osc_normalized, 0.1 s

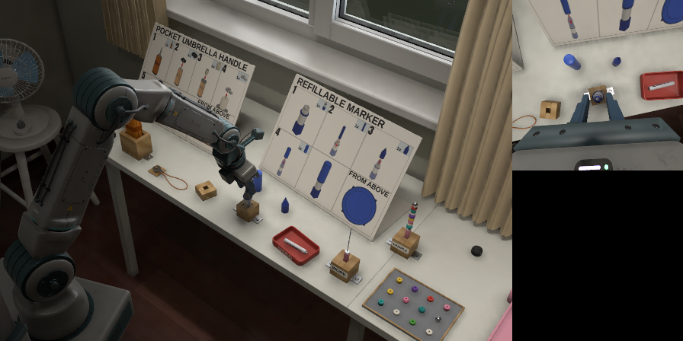R 535 -292 814, 29 -18 -94, -51 -86 0, 30. Camera -590 -659 1887, 73 22 -65, 29 -96 0

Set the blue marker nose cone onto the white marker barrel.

[0.000, 0.000, 0.040, 0.000, 0.000, 0.000, 0.45]
